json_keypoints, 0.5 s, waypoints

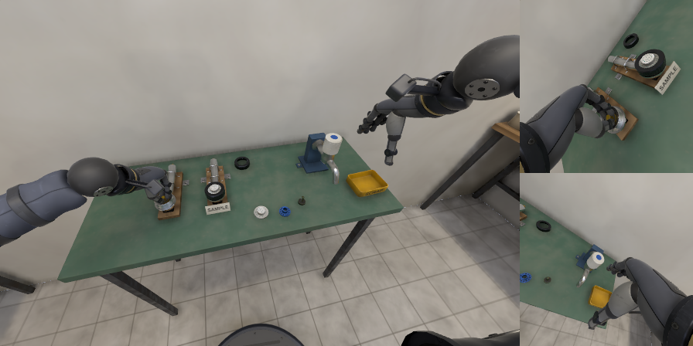R 467 -323 1104, 0 0 -100, 100 0 0, 96, tips 15 -12 123, 21 106 124, 4 106 125, -13 107 122, -28 104 102. L 513 228 925, 2 5 -100, -96 29 0, 5, tips 15 -36 124, 24 -55 125, 6 -57 125, -10 -43 56, -22 -41 51. Base. Camera 130 -10 1389, 69 -8 -72, -12 -99 0
{"right": {"points": [466.7, -323.2, 1224.1, 408.7, -323.2, 1104.1, 524.7, -323.2, 1104.1], "thumb": [14.9, -12.0, 123.1], "index": [21.1, 105.6, 124.2], "middle": [4.0, 106.3, 125.3], "ring": [-12.5, 106.7, 121.6], "little": [-28.2, 104.3, 102.2]}, "left": {"points": [511.2, 222.1, 1045.3, 501.5, 231.9, 925.4, 525.1, 224.7, 925.4], "thumb": [15.1, -36.1, 124.2], "index": [23.5, -54.6, 125.3], "middle": [5.7, -57.0, 125.3], "ring": [-10.1, -42.8, 56.1], "little": [-21.7, -41.4, 51.0]}, "base": [0.0, 0.0, 0.000]}

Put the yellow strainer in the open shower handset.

{"right": {"points": [466.9, -323.2, 1224.0, 408.9, -323.2, 1104.1, 524.9, -323.2, 1104.0]}, "left": {"points": [511.3, 222.3, 1045.1, 497.3, 233.4, 925.3, 529.1, 223.6, 925.3], "thumb": [15.1, -31.4, 123.8], "index": [23.5, -58.2, 125.3], "middle": [5.7, -61.2, 125.3], "ring": [-10.2, -43.1, 55.9], "little": [-21.1, -40.6, 51.7]}, "base": [-0.2, 0.0, 0.000]}
